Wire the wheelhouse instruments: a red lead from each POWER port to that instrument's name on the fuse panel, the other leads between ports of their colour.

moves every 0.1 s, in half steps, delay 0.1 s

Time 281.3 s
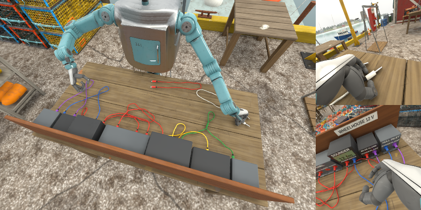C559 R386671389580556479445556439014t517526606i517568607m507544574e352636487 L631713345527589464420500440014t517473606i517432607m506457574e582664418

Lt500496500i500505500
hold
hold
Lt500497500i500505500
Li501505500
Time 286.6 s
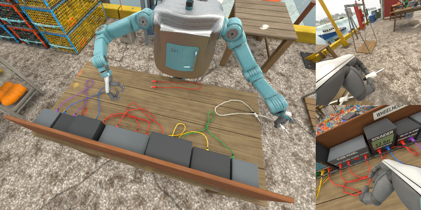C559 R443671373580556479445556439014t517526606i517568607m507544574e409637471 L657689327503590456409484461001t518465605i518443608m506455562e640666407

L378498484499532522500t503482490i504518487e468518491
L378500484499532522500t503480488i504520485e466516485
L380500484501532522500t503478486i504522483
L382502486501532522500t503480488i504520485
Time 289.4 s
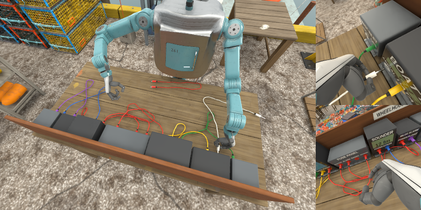C559 R443671373580556479445556439014t517526606i517568607m507544574e409637471 L579703302442580484419444519002t518466606i518443608m506454562e606666383

L496500486
L496498488t503488494i503513492m500501501
Lt503486493i503515490
L494500490t504483491i504517488
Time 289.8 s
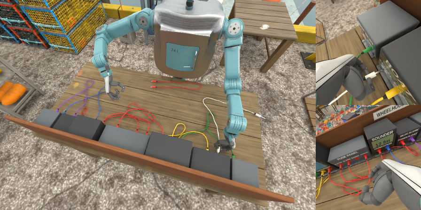C559 R443671373580556479445556438014t517526606i517568607m507544574e409637471 L579703300441580485419444518001t516465605i518443608m506455563e605665382

Lt504481489i504519486
Lt505479488i505521484
Lt505478487
hold
L492500488
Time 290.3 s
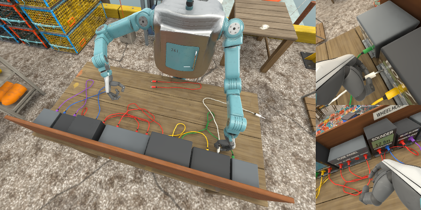C559 R443671373580556479445556438014t517526606i517568607m507544574e409637471 L579703300442580485419444518001t516465605i518443608m506455563e605665382

L490500488
L488500486
hold
hold
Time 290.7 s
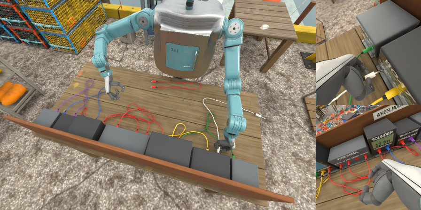C559 R443671373580556479445556438014t517526606i517568607m507544574e409637471 L579703300442580485419444518001t515464605i518443607m506455563e605665382

hold
L494496494
L498496504
L503498520
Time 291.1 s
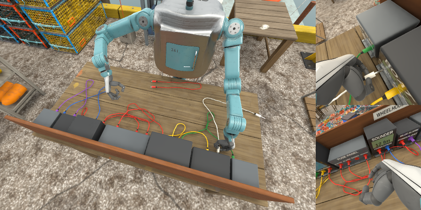C559 R443671373580556479445556438014t517526606i517568607m507544574e409637471 L579703301441580484419444518001t516465605i518443608m506455563e605666382

L509498534
L509498528t503482488i504519487m500500499
L506500510t502485491i503515490m500499498
L500500496t502489494i503512493
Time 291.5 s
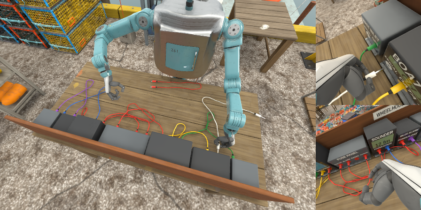C559 R443671373580556479445556438014t517526606i517568607m507544574e409637471 L580702305441579484419444519001t517465605i519443608m506455562e608668386

L498500492t502491495i502510494
Lm500500501
hold
hold
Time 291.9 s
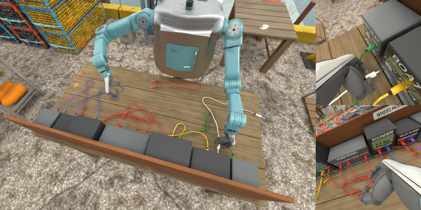C559 R443671373580556479445556438014t517526606i517568607m507544574e409637471 L580702304441579485419444519002t517465605i521443608m506454562e607668385

hold
L498502496502498498500
L496502492502496498500
L494502488502496498500
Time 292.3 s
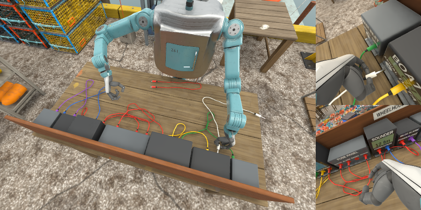C559 R443671373580556479445556439014t517526606i517568607m507544574e409637471 L579703304442580485419444517002t517465605i521443608m506454562e606667384

L495500484502496500500
L495500482
L495500484
L496500488
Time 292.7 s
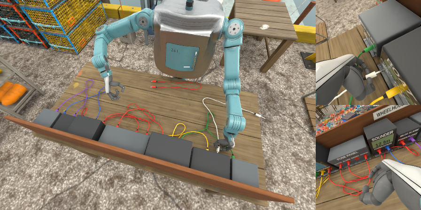C559 R443671373580556479445556439014t517526606i517568607m507544574e409637471 L578703300442580484418444515002t517465605i521443608m506454562e604665381

L498500492t501489494i500512493
L498500494
Lt501490495i500511494
hold
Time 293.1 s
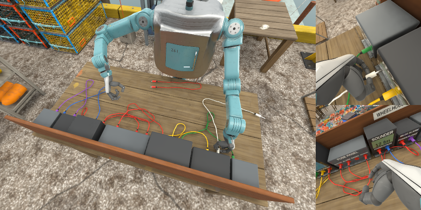C559 R443671373580556479445556438014t517526606i517568607m507544574e409637471 L578703299442580484418444515002t517465605i521443608m506454562e603664380

Lt501488494i500513492
Lt502486492i501515490
L500498498t502482489i501518487
L498498494498498500500t503480488i502520486
L496500488494496500500t503483490i503517489
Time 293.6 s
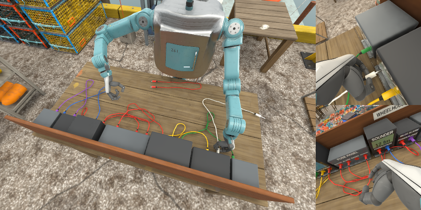C559 R443671373580556479445556438014t517526606i517568607m507544574e409637471 L578703298442580483418444515001t516465605i519443608m506454562e603664380

L495500482492494502500t503488493i502513492m500500499
L493498480492494502500t503488494i502513493
L495498482492496502500t503486492i502515491
L495498484t504484490i503517489m500500501
